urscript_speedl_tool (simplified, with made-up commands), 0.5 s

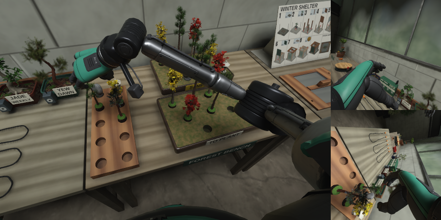R -204 316 370, -23 78 58, -92 1 -38, 56, tips 15 11 124, 24 82 125, 7 83 126, -10 40 66, -21 39 59. L -553 123 27, 1 43 90, 90 40 -20, 96, tips 15 12 123, 21 -106 124, 4 -106 125, -13 -107 122, -28 -104 102. Base. Head -17 48. Camera 1382, 1 78 63, 100 -1 0

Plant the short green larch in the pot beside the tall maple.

right: speedl(in_tool([0.018, 0.068, 0.085, 0.02, -0.02, 0.03]), a=5)
right: rq_move(105)
right: set_thumb([0.000, 0.000, 0.000])
right: set_index([0.000, 0.000, 0.000])
right: set_middle([0.000, 0.000, 0.000])
right: set_ring([0.000, 0.000, 0.000])
right: set_little([0.000, 0.000, 0.000])
left: speedl(in_tool([0.000, 0.000, 0.000, 0.00, 0.00, 0.00]), a=5)
left: rq_move(0)
left: set_thumb([0.000, 0.000, 0.000])
left: set_index([0.000, 0.000, 0.000])
left: set_middle([0.000, 0.000, 0.000])
left: set_ring([0.000, 0.000, 0.000])
left: set_little([0.000, 0.000, 0.000])
set_base([0.000, 0.000, 0.000])
set_head([0.00, 0.00])
